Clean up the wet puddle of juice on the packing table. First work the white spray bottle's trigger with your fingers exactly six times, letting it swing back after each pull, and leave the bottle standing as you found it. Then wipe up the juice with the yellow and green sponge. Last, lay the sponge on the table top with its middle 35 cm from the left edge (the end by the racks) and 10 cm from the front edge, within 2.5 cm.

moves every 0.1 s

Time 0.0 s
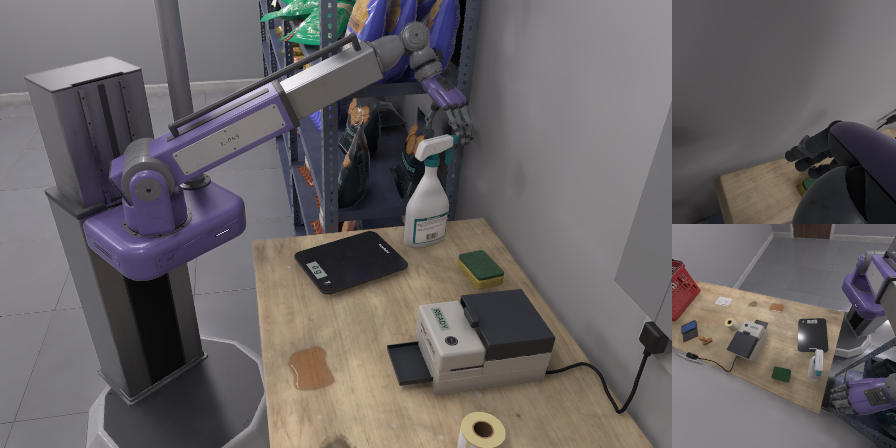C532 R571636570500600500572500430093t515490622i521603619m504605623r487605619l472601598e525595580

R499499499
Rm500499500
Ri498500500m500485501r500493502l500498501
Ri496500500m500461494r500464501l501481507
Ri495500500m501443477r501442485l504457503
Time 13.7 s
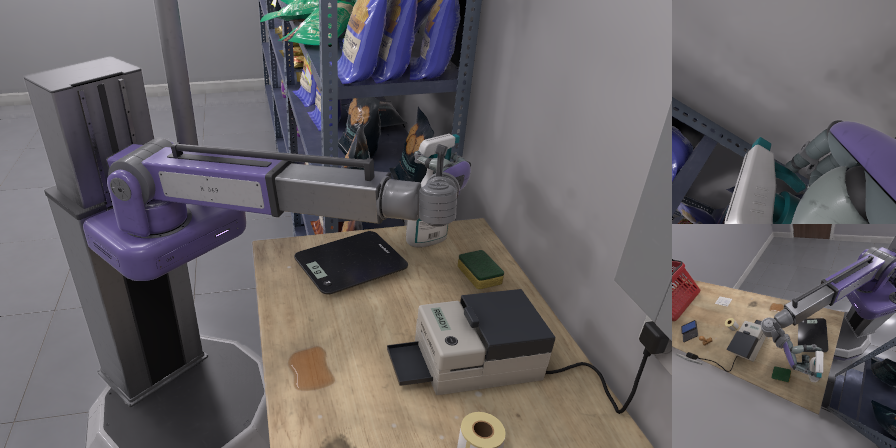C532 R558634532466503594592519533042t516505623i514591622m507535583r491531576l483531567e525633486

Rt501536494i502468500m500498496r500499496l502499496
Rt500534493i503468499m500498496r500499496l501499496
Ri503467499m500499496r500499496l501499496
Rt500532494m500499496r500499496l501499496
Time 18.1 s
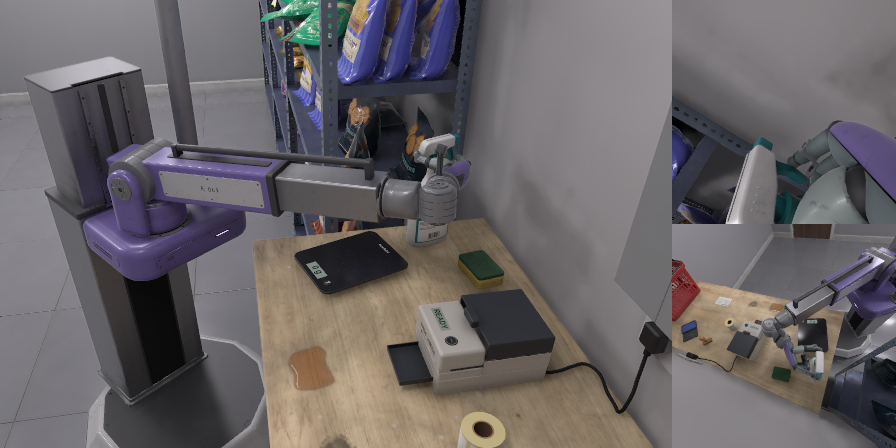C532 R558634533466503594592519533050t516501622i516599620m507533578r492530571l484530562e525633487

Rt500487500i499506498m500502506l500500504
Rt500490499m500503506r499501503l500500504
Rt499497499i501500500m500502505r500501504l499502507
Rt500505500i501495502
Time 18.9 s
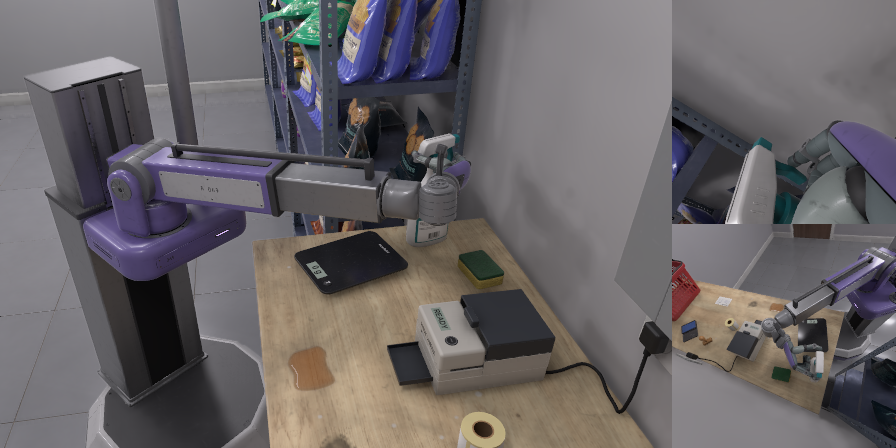C532 R558634533466503594592519533055t516497622i516599620m507536587r491532578l482532570e525633487

Rt500505500i499500500
Ri500501500
R498499500t500504500
Rt499504500
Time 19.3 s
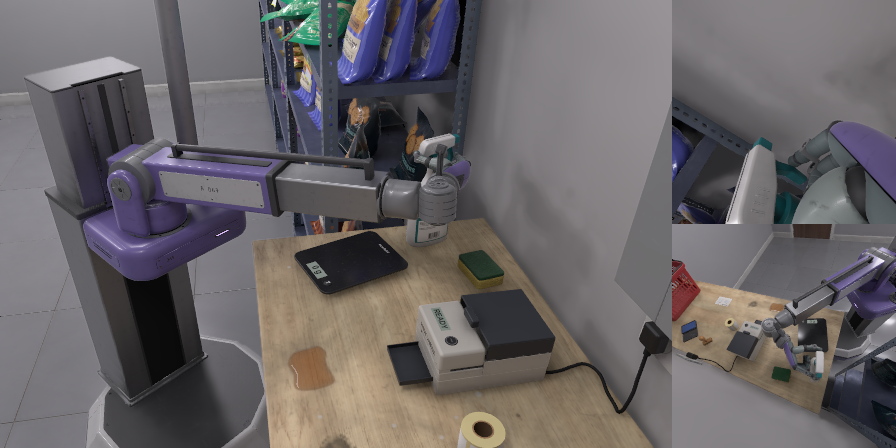C532 R558634533466503594592519533052t515501622i516600620m507536587r491532578l482532570e525633487

Rt500507500i500491502m500500499r500500499l501500500
Rt501520500i501478504m500499496r500499496l501499497
Rt502533496i501466502m500498496l502499496
Rt502535496i501467502m500498496r500499496
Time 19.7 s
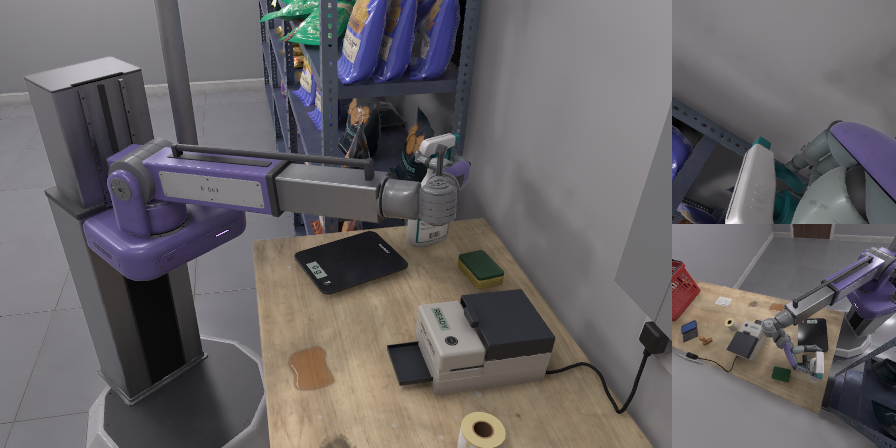C532 R558634533466503594592519533042t516506622i514591622m507535584r492531575l483531567e525633487

Rt501537493i502467500m500498496r500499496l502499496
Rm500498496r500499496l501499496
Rt500535493m500499496r500499496l501499496
Rt500533494i503469500m500499496
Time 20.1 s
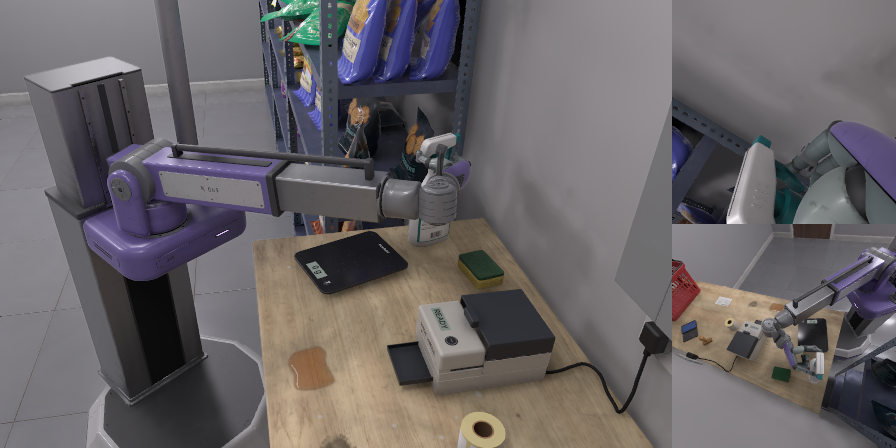C532 R558634533466503594592519533040t516507623i514592622m507533579r492530571l484530562e525633487

R499499500t500516499i502485502m500500499r500500499
R500499501t501500500i499500500m500501502r500501502l500500502
Rt500499500i499501500m500501503
hold
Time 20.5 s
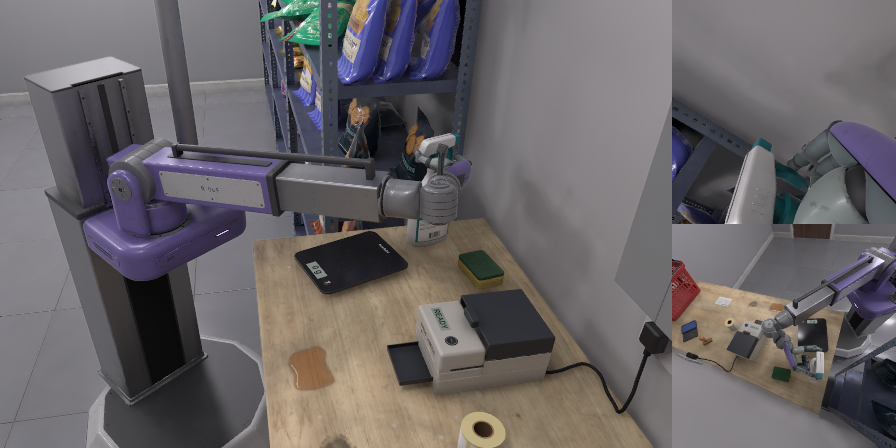C532 R558634533466503594592519533049t515501622i514596621m507533580r492530573l483530563e526633487

Rt501503500i500498500m500500501
R498499501t501503500
Rt501500500i499501499m500500501l500501501
Rt501495500i500505498m500501503r500500502l499501504
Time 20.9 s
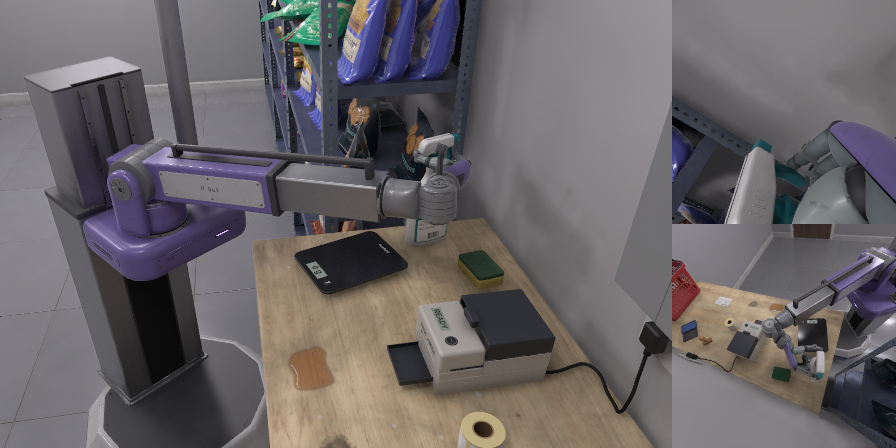C532 R558634534466503594592519533051t516499622i515597621m507533581r492530573l483530564e526633487

Rt500490500i500508497m500502505r499501503l499501504
Rt500489500l499502504
Rt499494499i501503499m500502503r500500502l500502504
Rt500499500
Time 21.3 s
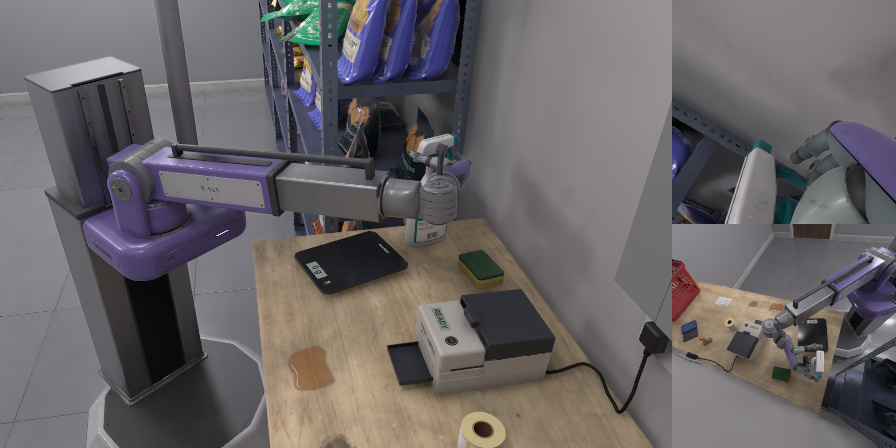C532 R558634534466503594592519533067t515488622i515604618m507536586r491531577l482532569e526633487

Rt500502500i501499501r500500501
Rt500502500
Rt500505500i500496502
Rt499505500i499495501
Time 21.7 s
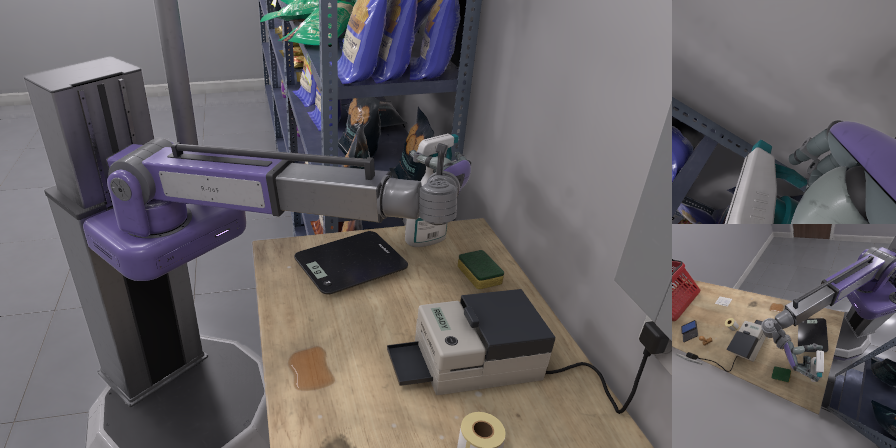C532 R558634534466503594592519533061t515492622i516602619m507536586r491531578l482532570e526633487

Rt499505500
Rt500505500i500498501
Rt500505500
Rt500505500
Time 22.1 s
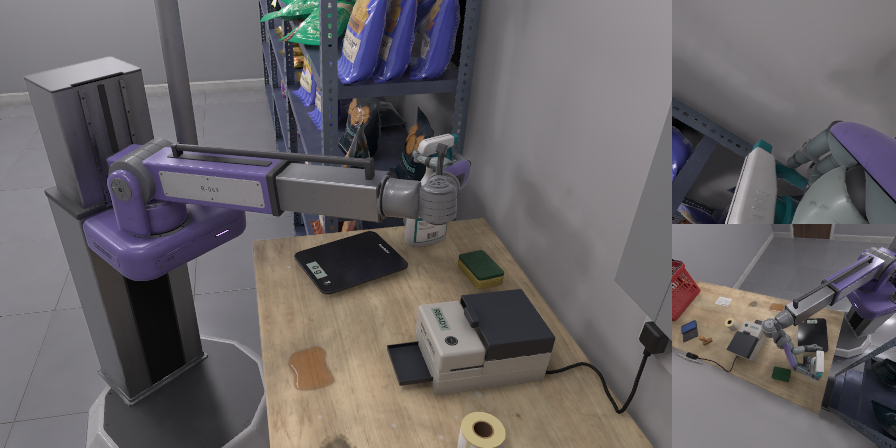C532 R558634534466503594592519533055t515498622i516599620m507536586r491531578l482532570e526633487

Rt500499500i500498501
Ri500496501
Ri500496501
Ri500496501
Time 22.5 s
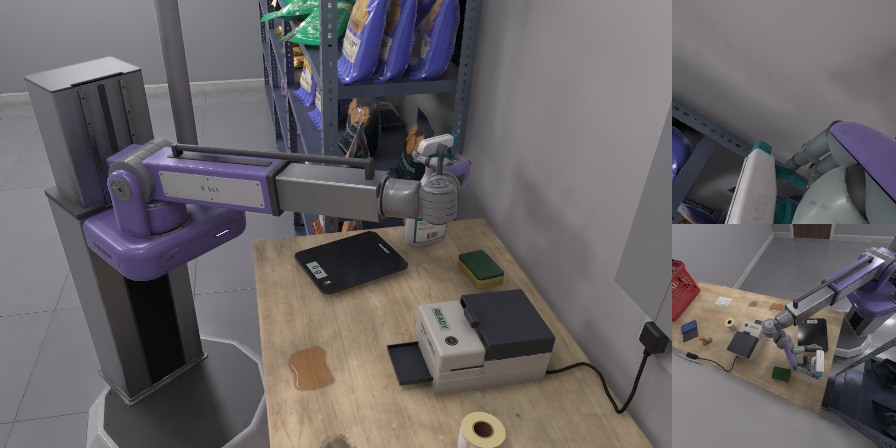C532 R558634534466503594592519533055t515496622i516595621m507536586r491531578l482532570e526633487

hold
Ri500497501
Rt500509501i500493501r500500499
Rt501523501i501481502m500499496r500499496l501499497
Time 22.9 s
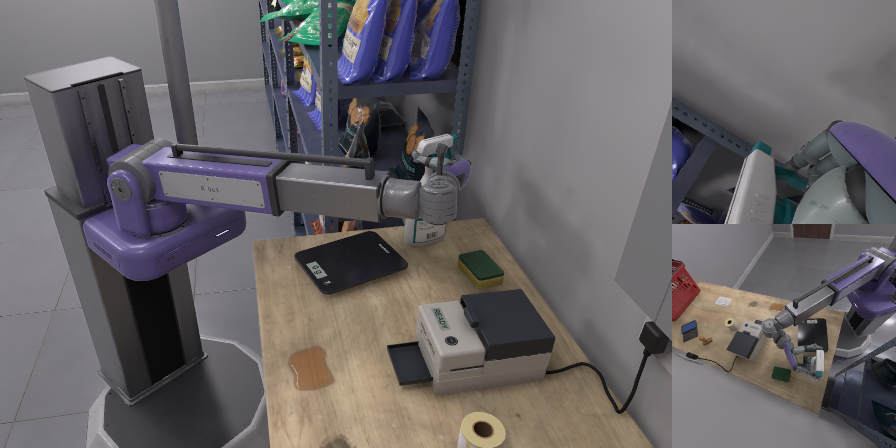C532 R558634534466503594592519533054t515495622i516593622m507536586r491531578l482532570e526633487

Rt502536498i502469500m500498496l501499496
Rt502538497i502468499m500498496r500499496l502499496
Rt501539495i502466498m500498496r500499496l502500496
Rt500539493i503464497m500498496r500499496l501500496
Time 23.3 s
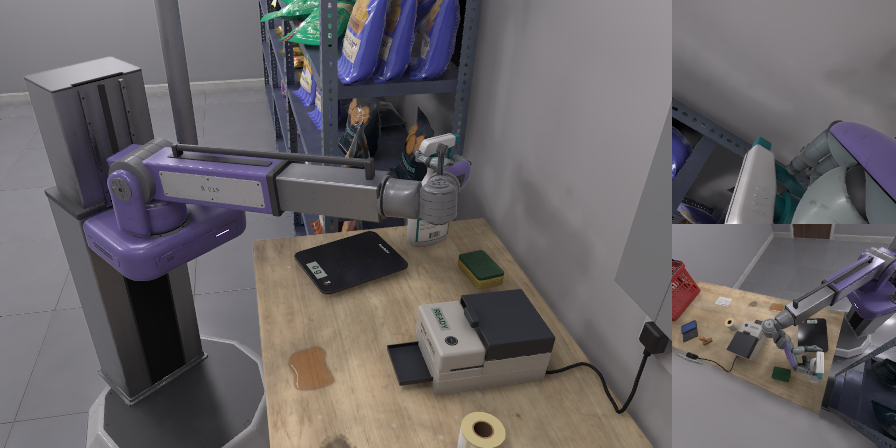C532 R558634534466503594592519533043t516503623i514587622m507534580r492530573l483531564e526633487

Rt500538493m500499496r500499496l501499496
Ri504463496m500499496r500499496l501499496
Rt500534495i503467498m500499496
R499499500t500516500i501485501m500499500r500500499l500501500
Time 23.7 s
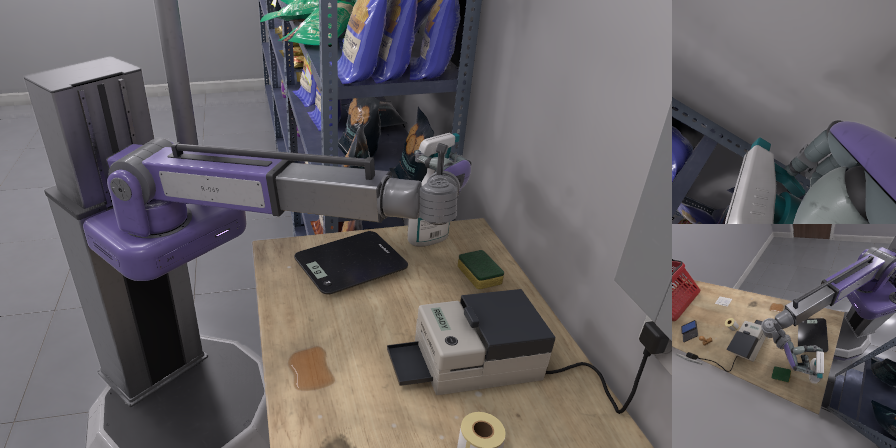C532 R558634534466503594592519533042t516502622i515587623m507532576r492529570l484530560e526633487

R500499501t500501500i499501500m500500503r500501502l500500502
R500499501t501500500i500501500m500501503l500500502
Rt500501500i500501500l500500502
Rt500501500
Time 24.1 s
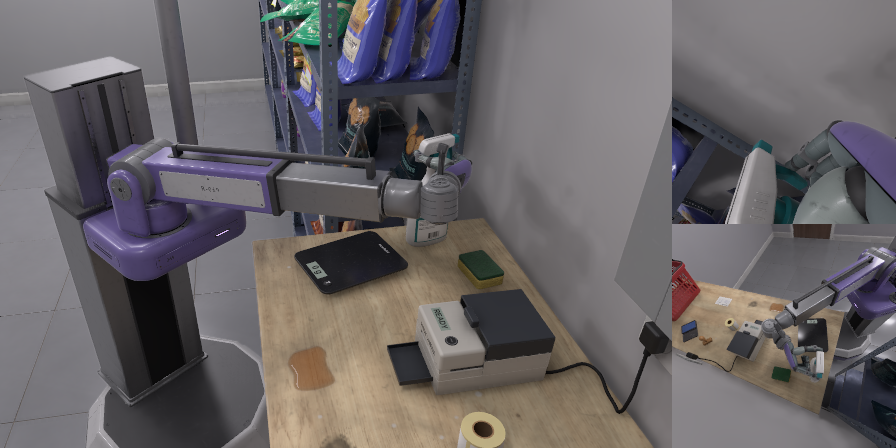C532 R558634534466503594592519533050t515498622i516593622m507533579r492530572l483531562e526633487

R497499499t500501500i499498500
Rt501498500i499501499m500500501r500500501l500501502
Rt501494500i499507498m500502505r500501503l500500504
Rt500492500i499511497m500502506l500500504
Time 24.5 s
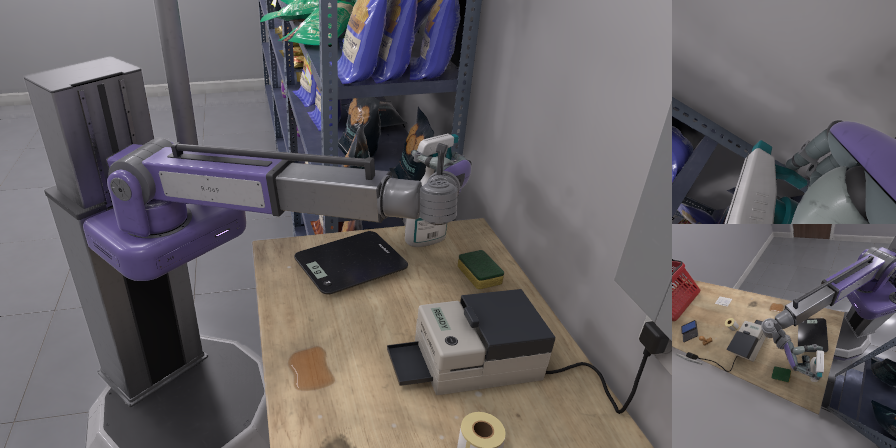C532 R558634534466503594592519533058t516493622i515597620m507534582r492531574l483531565e526633487

Rt500494500i500511497m499502506r500501503l499500504
Rt499498500i500505499m499502503r500500502
R501499493t500501500i501500500m500501502r500500502l500501503
R505498482500501500500m500501501l500502504
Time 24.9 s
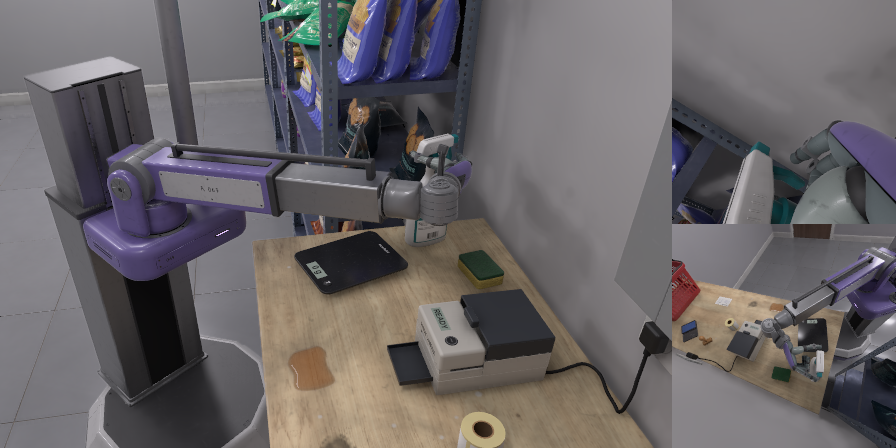C532 R559634532466503594592519533065t515490622i515604618m506536586r492531577l482531568e526633486

R509499474497503498500l500501503
R511499471492506496500
R510500476488507493500
R508500483485506491500
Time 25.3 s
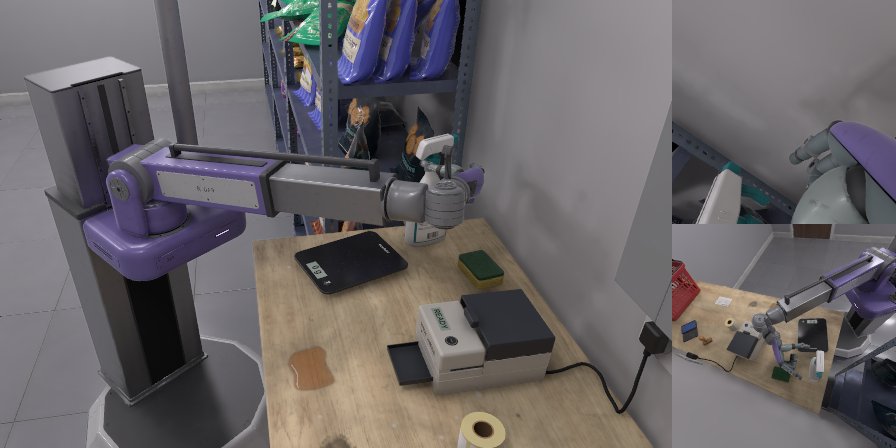C532 R563635521474517595596516524065t515490622i516603618m506536587r492531578l482532570e527630478

R507502489484505491500
R506502490483505491500
R506501490483504491500
R506501490483504491500
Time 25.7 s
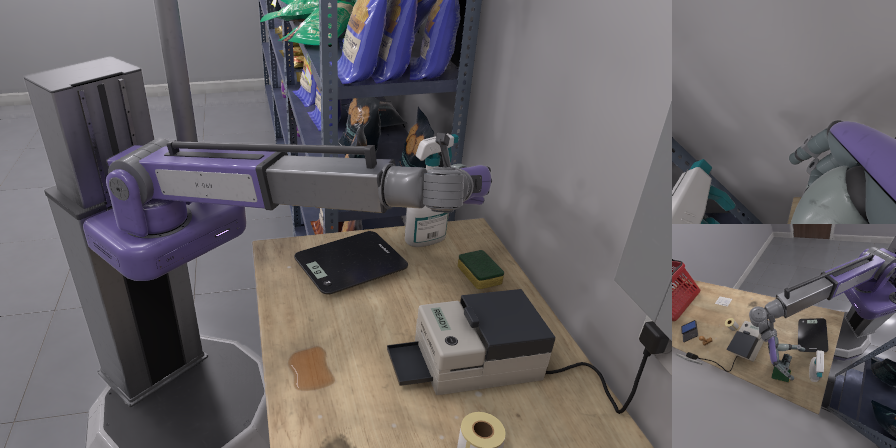C532 R566637517482539590598510516065t515490622i516603618m506536587r492531578l482532570e526622477

R507501490483503491500
R506502491482502492500
R507502491482502492500
R507502491482502492500
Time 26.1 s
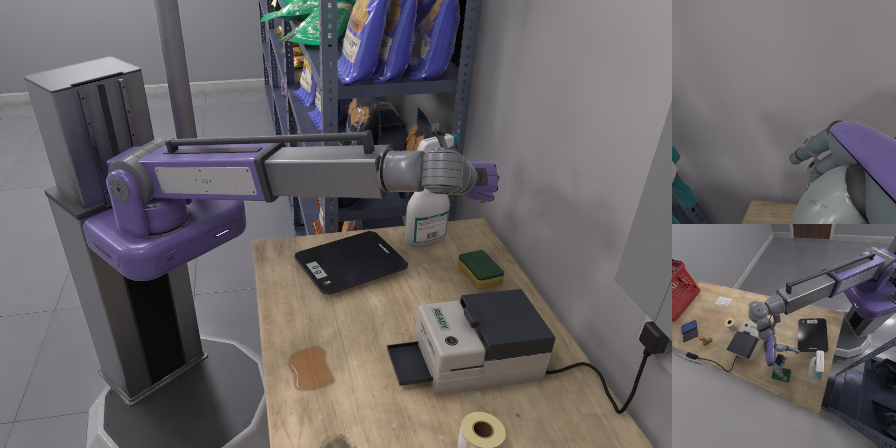C532 R571639512492565576599500510065t515490622i516603618m506536587r492531578l482532570e525616479

R506503491482501492500
R506503492482500493500
R506506492482499493500
R506510492482499494500
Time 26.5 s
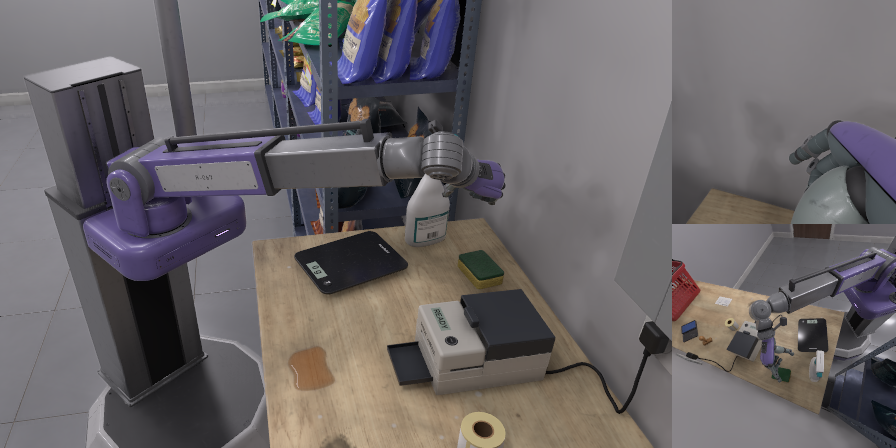C532 R574643508499582557599494512065t515490622i516603618m506536587r492531578l482532570e525611483

R506516493481498495500
R506521494481497496500
R506527495481496497500
R505531494481496497500
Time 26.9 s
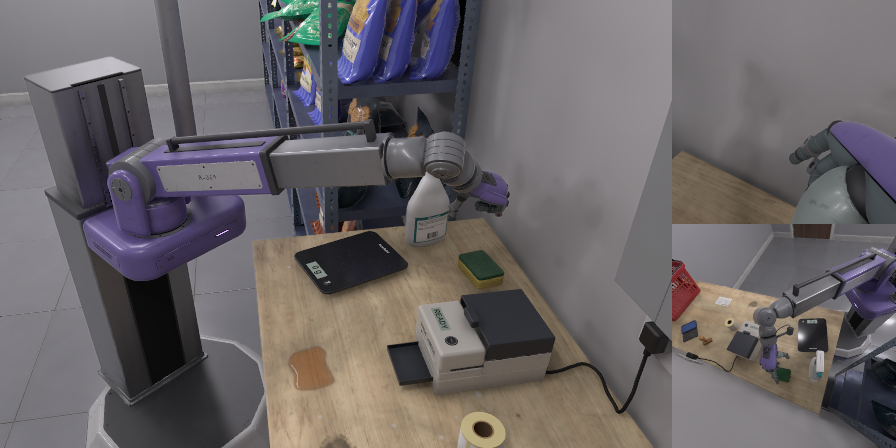C532 R577651505501593536598493517065t515490622i516603618m506536587r492531578l482532570e527614488

R504532495481495498500
R504532496482495499500
R504529496484495499500
R503525497486495500500
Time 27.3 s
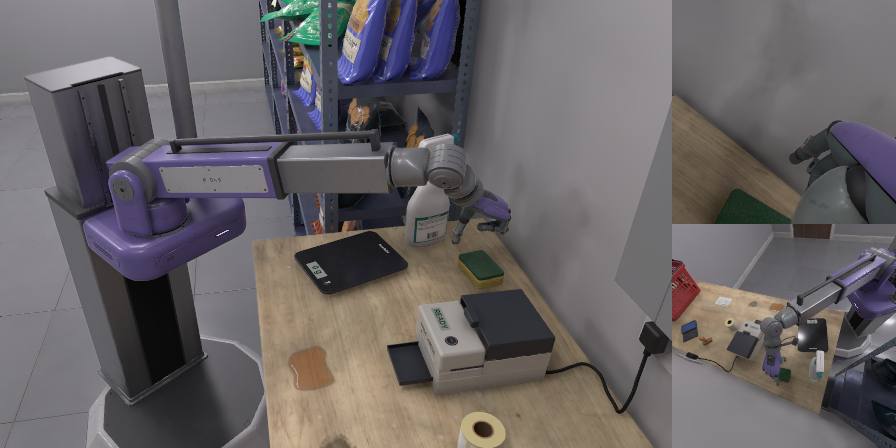C532 R579666502501600510596497526065t515490622i516603618m506536587r492531578l482532570e529621494

R502518498489496500500
R501512498493497500500
R500506499496499500500
hold
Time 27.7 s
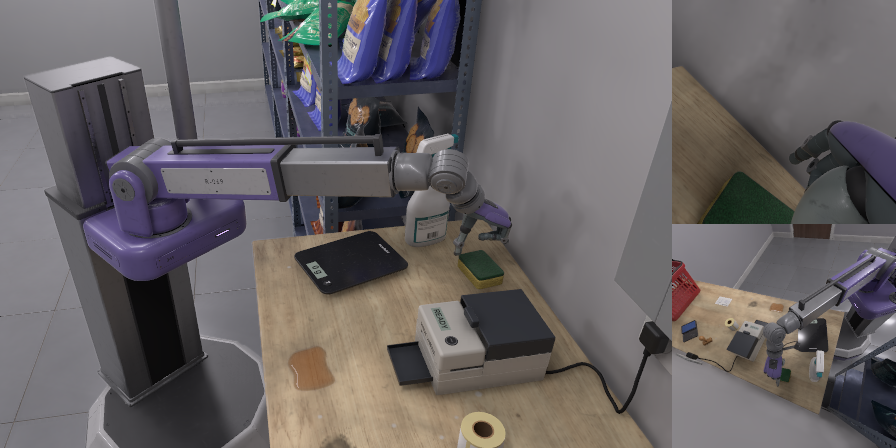C532 R580671501500600500595500530065t515490622i516603618m506536587r492531578l482532570e531625497

hold
hold
hold
Ri501500500m500503507r499501502
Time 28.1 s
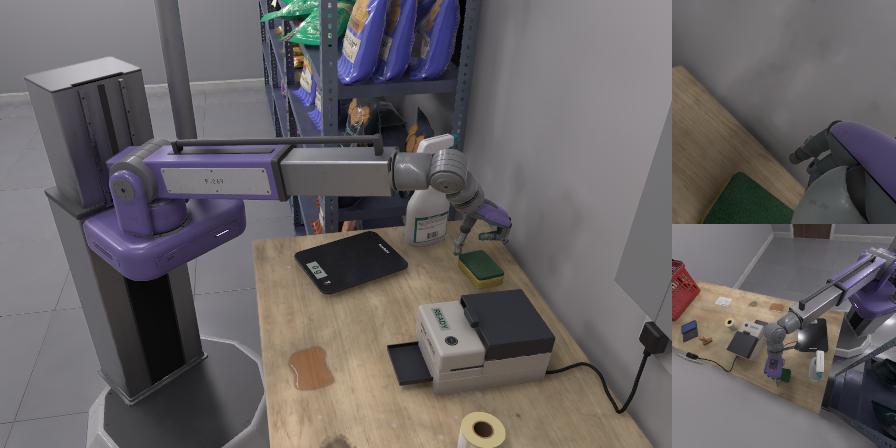C532 R580671501500600500596500530065t515490622i516603618m506536587r492531578l482532570e531625497

Ri503500501m499513522r498506518l499503509
Ri504500501m498540534r496530539l496514526
Ri504500501m498559528r497555540l491544533
Rm499552514r498565521l491559520
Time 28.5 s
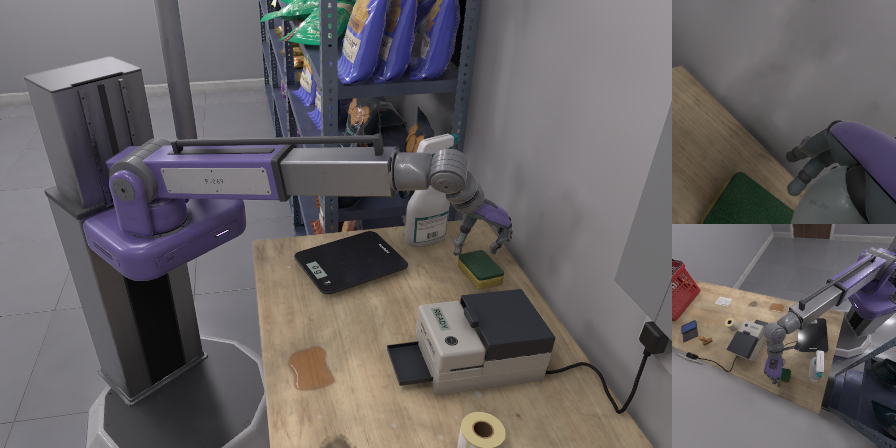C532 R580671501500600500596500530088t515490622i520603619m504584624r488571622l475559603e531625497

Rm500529502r500540505l493549504
Rm500513499r500520497l498526495
Rr500509498l500511496
R498501499l501505498
